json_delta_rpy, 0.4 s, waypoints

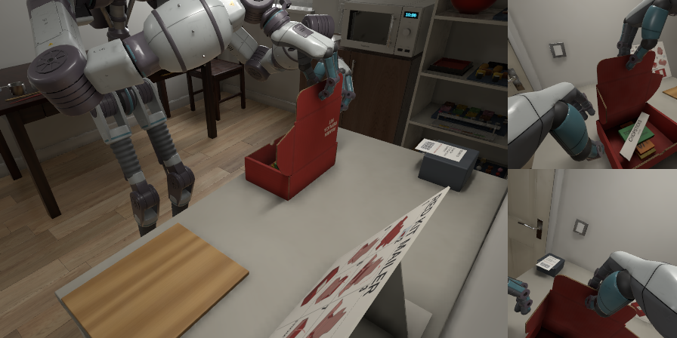R 826 38 270, 16 20 -97, 99 1 16, 0, tips 23 46 153, 32 67 154, 7 67 155. L 749 188 164, 6 -46 -89, -99 7 -11, 61, tips 21 -17 153, 30 -99 154, 6 -99 155. Base. Camera 1247 -659 565, -57 61 -54, 74 67 -2

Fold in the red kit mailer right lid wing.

{"right": {"position": {"x": -0.1, "y": -34.5, "z": 2.0}, "rotation": {"roll": 0.0, "pitch": -0.2, "yaw": -0.1}, "grip": 0.15, "thumb": {"thumb_x": -1.0, "thumb_y": -10.4, "thumb_z": -0.5}, "index": {"index_x": 0.0, "index_y": 10.9, "index_z": -0.4}, "middle": {"middle_x": 0.0, "middle_y": 13.7, "middle_z": -0.5}}, "left": {"position": {"x": 19.8, "y": 3.9, "z": 36.3}, "rotation": {"roll": 0.3, "pitch": -0.2, "yaw": 0.3}, "grip": 0.49, "thumb": {"thumb_x": 0.0, "thumb_y": -2.0, "thumb_z": 0.0}, "index": {"index_x": 0.0, "index_y": 2.0, "index_z": 0.0}, "middle": {"middle_x": 0.0, "middle_y": 2.0, "middle_z": 0.0}}}
